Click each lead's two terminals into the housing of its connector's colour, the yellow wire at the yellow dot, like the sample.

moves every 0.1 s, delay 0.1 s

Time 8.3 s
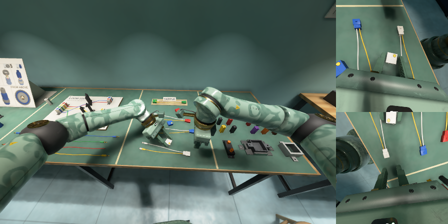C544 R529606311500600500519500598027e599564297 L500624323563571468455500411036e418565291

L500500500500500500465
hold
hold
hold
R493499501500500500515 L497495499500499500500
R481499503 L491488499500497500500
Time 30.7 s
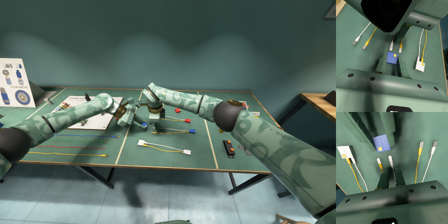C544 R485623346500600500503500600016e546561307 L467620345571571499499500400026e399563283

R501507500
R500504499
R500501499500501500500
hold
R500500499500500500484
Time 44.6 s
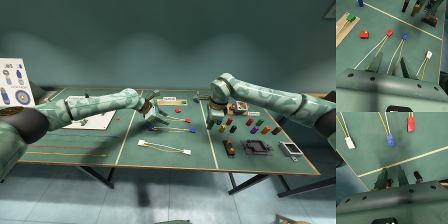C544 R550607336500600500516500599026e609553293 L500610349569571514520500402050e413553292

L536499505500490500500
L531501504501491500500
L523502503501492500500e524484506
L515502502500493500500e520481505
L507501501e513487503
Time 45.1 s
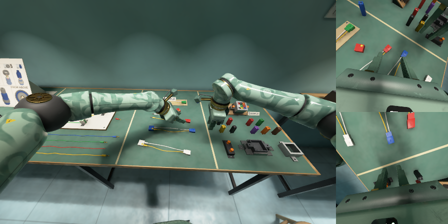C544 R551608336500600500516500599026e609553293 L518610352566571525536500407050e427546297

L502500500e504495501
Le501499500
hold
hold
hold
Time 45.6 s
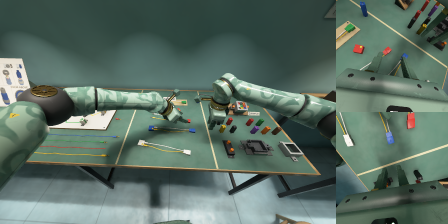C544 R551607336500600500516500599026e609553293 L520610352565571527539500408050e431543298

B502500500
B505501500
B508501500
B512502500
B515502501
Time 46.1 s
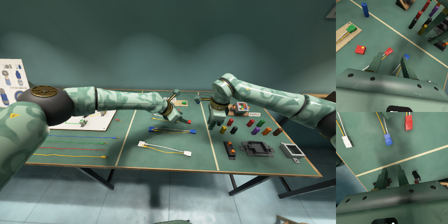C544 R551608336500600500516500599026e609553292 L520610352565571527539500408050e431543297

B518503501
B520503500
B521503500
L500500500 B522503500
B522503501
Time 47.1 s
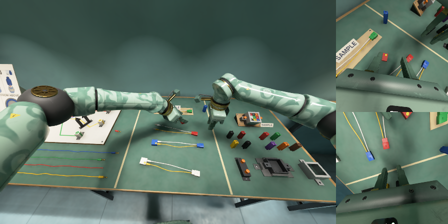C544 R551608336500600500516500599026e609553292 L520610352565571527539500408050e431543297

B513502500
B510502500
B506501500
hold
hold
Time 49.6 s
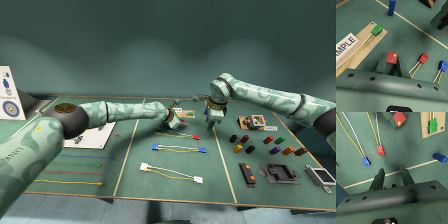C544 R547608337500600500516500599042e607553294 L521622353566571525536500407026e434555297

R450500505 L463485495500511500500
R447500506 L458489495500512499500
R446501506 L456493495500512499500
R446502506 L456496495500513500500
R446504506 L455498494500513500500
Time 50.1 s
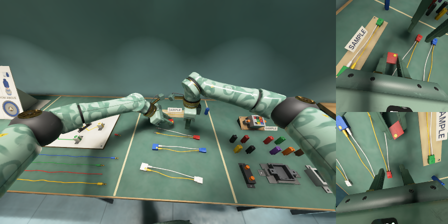C544 R520608340500600500516500599042e587556305 L500616350570571512516500401026e417557293

R447506506 L455500494499512500500e480504491
R448508505 L456503495499512500500e484503492
R455511505 L462505495500512500500e490504494
R464513504 L468506495500512500500e496509496
R474513503 L476506496500510500500e501511497
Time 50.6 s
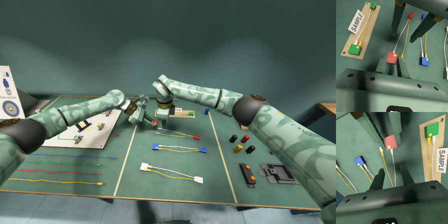C544 R495613343501600499516500599042e561557309 L479618347571571496494500400026e407560288

R483512502 L484506497500508500500e505511499
R492507501 L492504498500505500500e506507500
Le503503500
R501500500
hold
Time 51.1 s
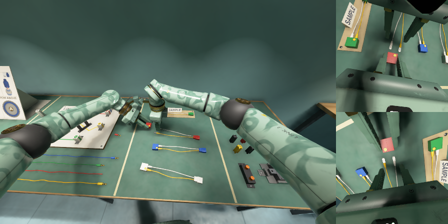C544 R488617343500600500516500599042e551560308 L472620346570570488484500401026e408565287

hold
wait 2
R504507501500502500474
R508515503
R509518503500503500500
R506517502500503501500
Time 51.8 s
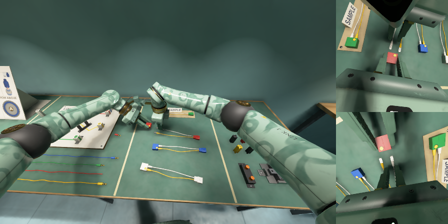C544 R490621344500600500518500598016e552562308 L472620346570571489484500401026e408565287

R503513500500503501500
R501508500501502500500
R501504500
hold
R500501500500500500484
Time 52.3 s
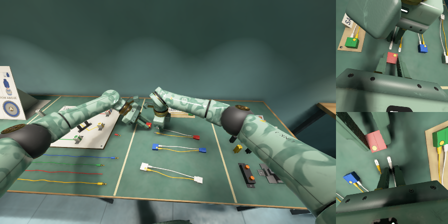C544 R491626345500600501521500598016e553565307 L472620347570571489484500401026e408565287

hold
hold
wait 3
R500497500 L503501501500501500500
R500492500 L506502501500502500500
R500489500 L507501500500503501500e510506503
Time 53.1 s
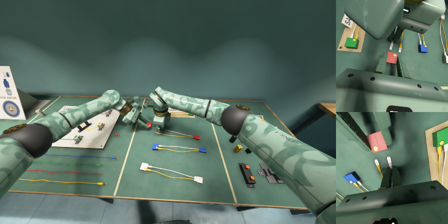C544 R491625345500600500522500598005e553565307 L473620347570570488483500401026e409565287

R501489499500501500500 L506500499500503501500
R500491499 L506501499500502500500
R500493499 L505500499500502500500
hold
hold
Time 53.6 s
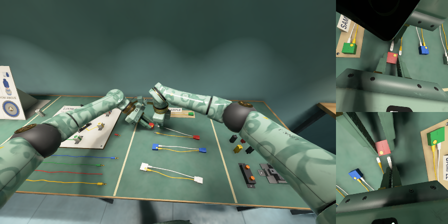C544 R491621345500600500522500597005e554563308 L476621346569571485479499402026e413566289

hold
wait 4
L502499499
L503499498
L505499498
L505500498
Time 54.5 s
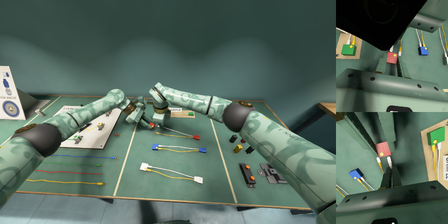C544 R491621345500600500522500597005e554563308 L477621346569571485479500402026e413566289

L507500498
L508499497
L509499497
L510499497
L512499497
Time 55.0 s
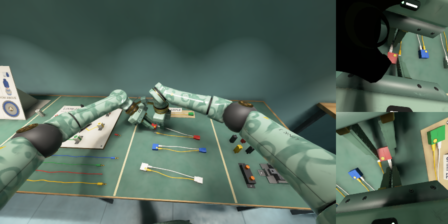C544 R492621345500600500523500597005e554562308 L480621345568572485479499402026e414566289

L512499497
L513498496
L515498495
hold
hold
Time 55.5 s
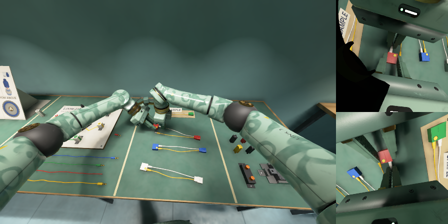C544 R493621345502600500523500597005e555562308 L482621345567573486480500402026e415566289

hold
L514498495
L517498494
hold
hold
hold
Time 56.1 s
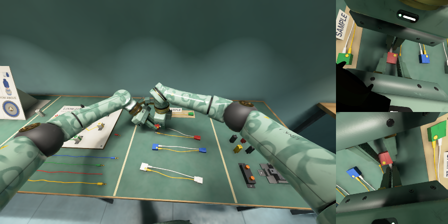C544 R493621345502600500523500597005e555562308 L484621345567573486480500402026e415566289

L505498497
L498498499
L495499500
L495499500
L501499499
L506499498
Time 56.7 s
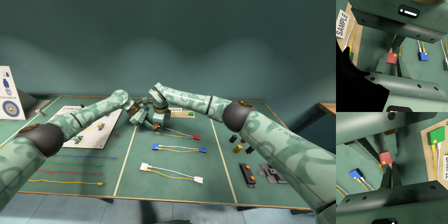C544 R491621345500600500522500597005e554562308 L482621345569571484478499402026e415567289

L504499499
L501499500
L500499500
hold
L501499499
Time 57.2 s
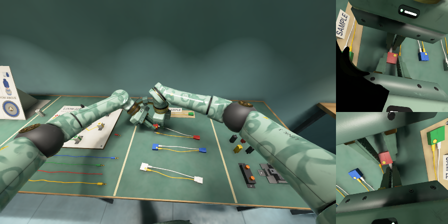C544 R492621345500600500523500597005e554562308 L482621345568571485479499402026e415567289

hold
R499499499500500501510
R499499500500500501509
R500499499
R500494496500499500500
R500489492500499500510
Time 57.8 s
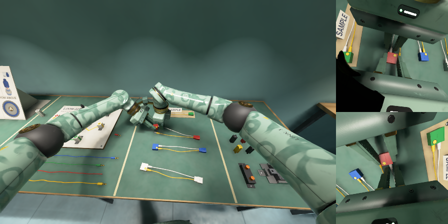C544 R491621345499600500522500597014e554563308 L482621345569571485479499402026e415567289

R500488486
R500492481500500500510
R500498483
R499503487
R500503493499499500500
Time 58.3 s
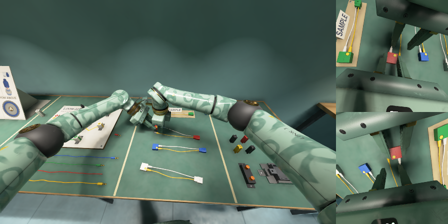C544 R491617338499600501522500598034e558562308 L482621345569571485479500402026e415567289

hold
hold
R500500500
hold
hold
hold
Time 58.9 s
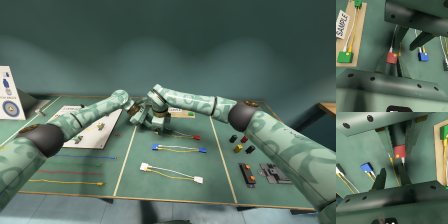C544 R491618336499600500521501598034e558563308 L482621345569571485479500402026e415567289

R500506500501500500479
R500513501
R501516501500501499500
R500515501
R500511500
R500507499
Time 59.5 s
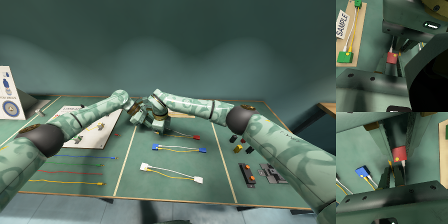C544 R491624337500600500522500598013e557566307 L482621345569571485479499402026e415567289

hold
hold
R500500499500500500487
hold
hold
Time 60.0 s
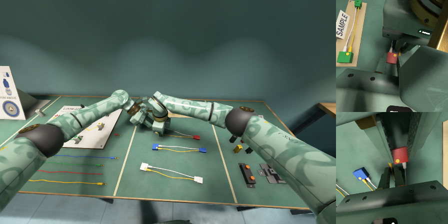C544 R491626337500600500522500598011e557567307 L482621345569571485479500402026e415567289

hold
R503499499
R509496499
R514493500500500501500
R516491501
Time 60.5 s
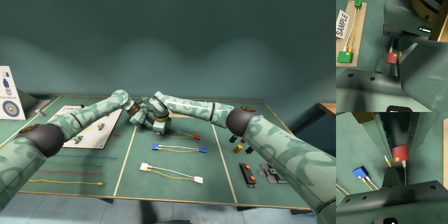C544 R493626337500600500522500598000e559566307 L482621345569571485479499402026e415567289

R514491503
R511491506501500500500
R506493507
R500496506500500501500
R497498504
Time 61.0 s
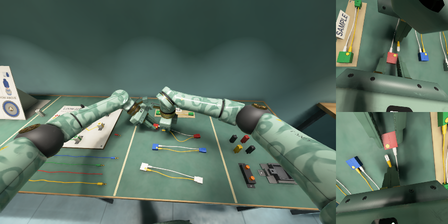C544 R499621339499600501522499598000e565564307 L482621345569571485479500402026e415567289

hold
hold
hold
hold
hold
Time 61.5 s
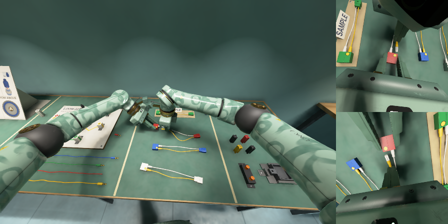C544 R498621340498600501522500598000e564564307 L482621345569571485479500402026e415567289

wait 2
R500500498505504500500
R499500498510507499500
R499500499512509499500
R499499501511508499500
R500499501507505499500
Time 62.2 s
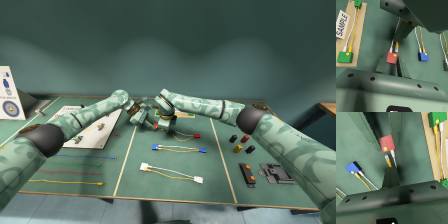C544 R498621340500599512530488595000e566565307 L482621345569571485479500402026e415567289

R500499500
hold
hold
hold
hold
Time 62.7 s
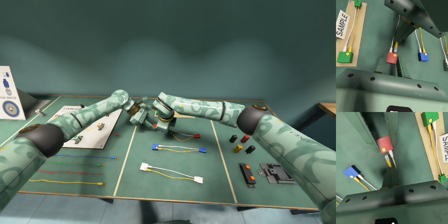C544 R498621340501598518534482592000e566565307 L482621345569571485479500402026e415567289

hold
R499500500508500499500
R497500500514500497500
R496499499511500497500
R494499500
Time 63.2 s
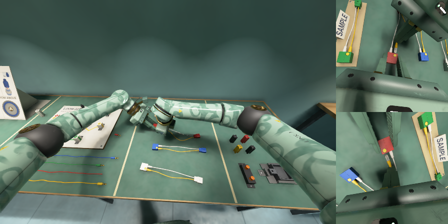C544 R497621340504595530533470590000e566565307 L482621345569571485479499402026e415567289

R493500501
R491499502
R490499502
R488499502
R488499502
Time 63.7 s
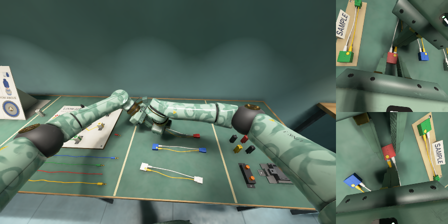C544 R493621341505595531533469589000e561565307 L482621345568571485479500402026e415567289

R488498502
R487498502
R487498502
R488498501
hold
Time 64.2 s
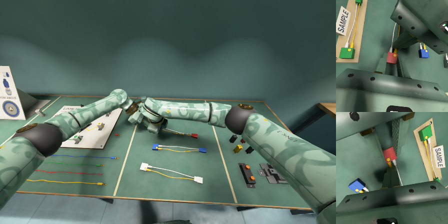C544 R490622342507595531534469589000e556565307 L479621346567573485479500402026e414566289

hold
hold
R500498499
R506498497
R509498497
R506499498
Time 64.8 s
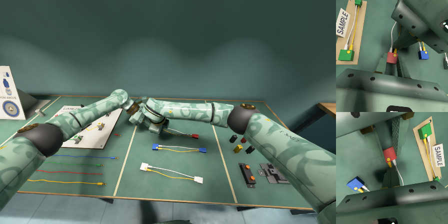C544 R491621342506595531533469589000e558565307 L481621345568572485478500402026e414566289

R499500500
R493500501500500501500
R495499500
R500499499500500501510
R502499499500500501508
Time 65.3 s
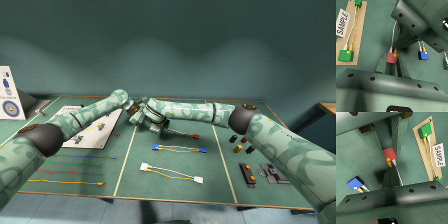C544 R492621342505595531534469589000e559565307 L481621345568572485479499402026e414567289

R500499499
hold
R499499500501499500497
hold
R499498499500500500506
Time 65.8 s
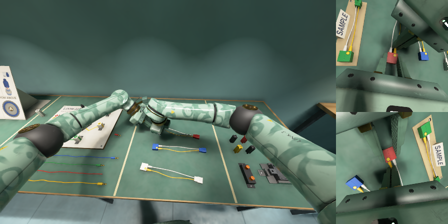C544 R492621342505595532533469589002e560565307 L482621345568571485479499402026e414567289

R499494499
R500489499500500501522 L501500499
R506482498 L501504499
R514475500 L500510497
R514473498 L501509499
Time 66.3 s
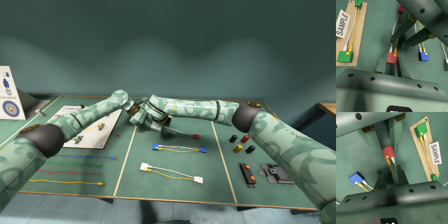C544 R494616341504595531534469589026e561563308 L482622345569571485479500402026e415567289

R512472498500500499540 L500508499
R517468496500500499540 L499506499
R526465494500500500540 L499504500500500500514
R530469493500500500540
R529476493500500500515 L501498500
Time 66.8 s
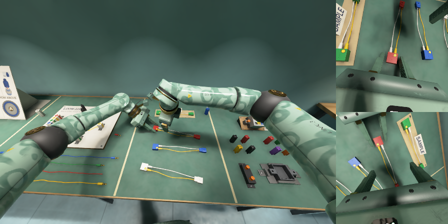C544 R504600339504595532534469589106e571553309 L482625345569571484478499402040e416569289

R522484494 L499486500
R516490496 L498473500
R509495497 L494460500
L490452501
L485455503
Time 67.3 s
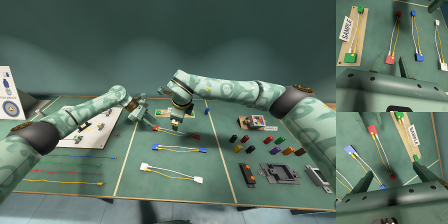C544 R513594337504595532533469589110e582549308 L480612345569571485479500402040e412564289

L482464503500500500540
L484475503500500500540
L487484502500501500540
L492492502500500500530
hold
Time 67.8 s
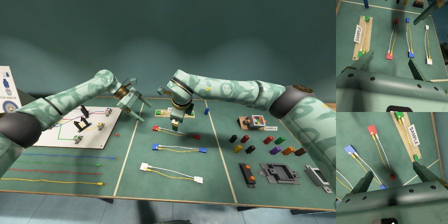C544 R513594337504595532534469589110e582549308 L473598347569571485478500402109e406556289

hold
hold
hold
hold
hold
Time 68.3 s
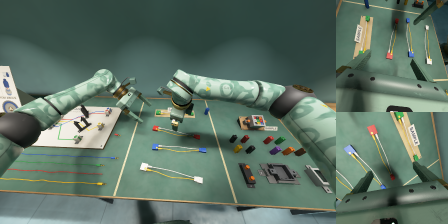C544 R513594337504595532534469589110e582549308 L472598347569571485479500402110e406555289

L500499499
hold
hold
hold
hold
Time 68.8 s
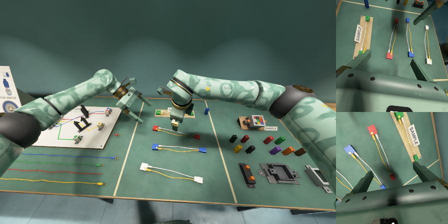C544 R513594337504595532533469589110e582549308 L472598347569571485479500402110e406555289

done
